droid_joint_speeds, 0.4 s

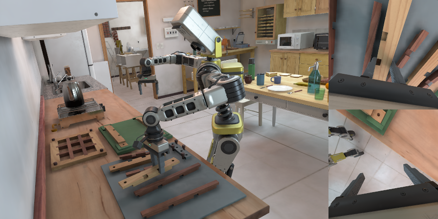R joints 99 44 -93 95 97 -93 -33, 471 -199 150, 0 0 -100, 100 -9 0, 110. L joints 74 112 -89 104 -88 76 39, 235 564 52, -1 0 -100, 72 -69 -1, 38. Torso joints 453. Base. Camera 4 1318 544, 23 -92 -32, -97 -21 -10

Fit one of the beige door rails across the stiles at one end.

[0.00, 0.00, 0.00, 0.00, 0.00, 0.00, 0.00, 0.00, 0.00, -0.13, 0.39, 0.27, 0.03, 0.36, 0.41, 0.75, 0.000, 0.000, 0.000, 0.000]
